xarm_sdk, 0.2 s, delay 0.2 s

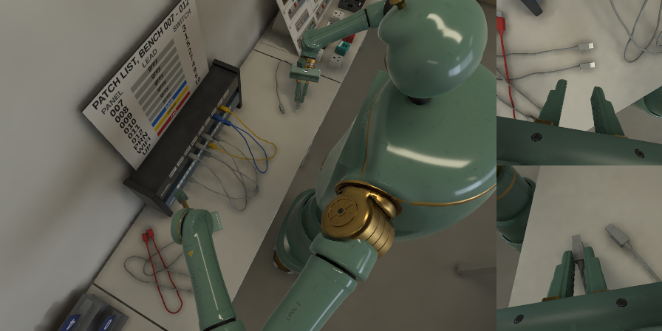R 335 -278 45, -18 69 -70, 97 23 -1, 14. L 377 342 175, 17 -16 -97, -71 -70 0, 33. Base. Camera 165 437 998, 21 -35 -91, -88 -47 -2
right.set_servo_cartesian([335.3, -278.1, 44.9, -178.8, -45.3, 102.7])
right.set_gripper_position(106)
left.set_servo_cartesian([376.7, 342.3, 174.9, -179.9, -13.5, -45.2])
left.set_gripper_position(253)
base.move(0.0, 0.0, 0.0)

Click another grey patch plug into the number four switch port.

right.set_servo_cartesian([311.7, -261.9, 56.3, -178.8, -44.4, 84.4])
right.set_gripper_position(0)
left.set_servo_cartesian([377.0, 342.4, 174.8, -179.9, -13.5, -45.2])
